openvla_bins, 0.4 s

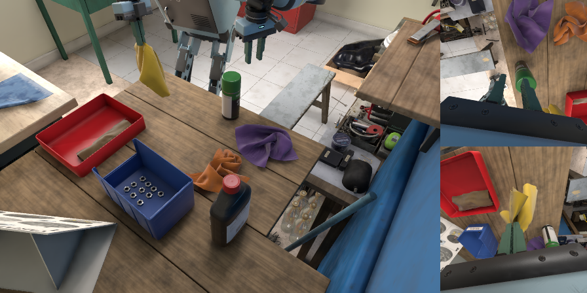R -257 -342 956, 11 84 53, 60 -48 64, 2. L 102 -272 896, 1 66 75, -87 37 -32, 30. Base. Camera 750, -1 -66 -75

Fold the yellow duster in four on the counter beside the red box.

138 125 127 134 135 119 0 128 128 128 128 128 128 69 128 128 128
